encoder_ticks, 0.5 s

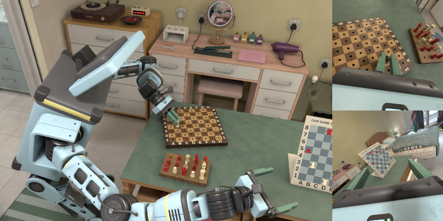R joints 100 46 -37 54 -82 38 -32, 786 -453 1169, 93 35 -8, 34 -93 -15, 110. L joints 109 38 -80 131 -137 74 66, 501 46 1008, 68 -40 -62, -50 -87 1, 13. Torso joints 397. Base. Camera 431 -981 1848, 1 80 -60, 100 0 2
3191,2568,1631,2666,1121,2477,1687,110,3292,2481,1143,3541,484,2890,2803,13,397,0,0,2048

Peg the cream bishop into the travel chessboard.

3191,2568,1631,2666,1120,2477,1687,110,3280,2489,1138,3542,469,2882,2801,0,397,0,0,2048
